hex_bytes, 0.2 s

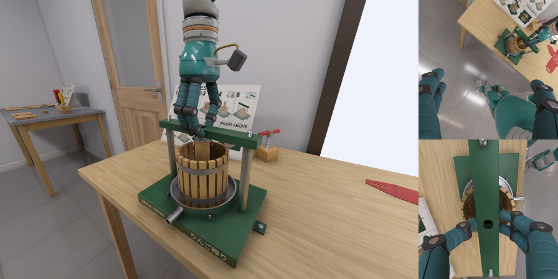R -14 86 296, 0 100 0, -56 0 -83, 26, tips 0 -22 145, 12 21 146, -12 21 146. L -401 -207 80, 33 88 35, 94 -33 -4, 126, tips 0 75 145, 12 -74 147, -12 -74 147. Base. Head 4 21. Camera 277, 0 36 93, 100 0 0

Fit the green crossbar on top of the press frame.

8007FE805800800800C478007378428008AF82E8008A382E800800800800800800000800800800800800800800800800800800800800800
